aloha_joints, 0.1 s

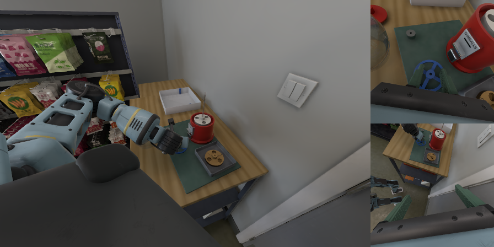R joints 43 131 14 142 -29 42 -50, 310 -193 1215, 38 50 -78, 92 -11 38, 110. L joints 113 62 -120 129 -151 82 116, 468 350 890, 57 35 -74, 54 -84 2, 40. Torso joints 447. Base. Head 39 40. Camera 157 54 1370, 60 48 -64, 63 -78 0
[1.964, 1.078, -2.089, 2.255, -2.631, 1.428, 2.022, 0.36, 0.750, 2.288, 0.239, 2.472, -0.511, 0.738, -0.873, 1.00, 0.447, 0.000, 0.000, 0.000, 0.682, 0.697]

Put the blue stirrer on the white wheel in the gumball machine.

[1.947, 1.057, -2.122, 2.235, -2.665, 1.410, 2.058, 0.36, 0.753, 2.287, 0.239, 2.471, -0.510, 0.741, -0.873, 1.00, 0.446, 0.000, 0.000, 0.000, 0.680, 0.697]
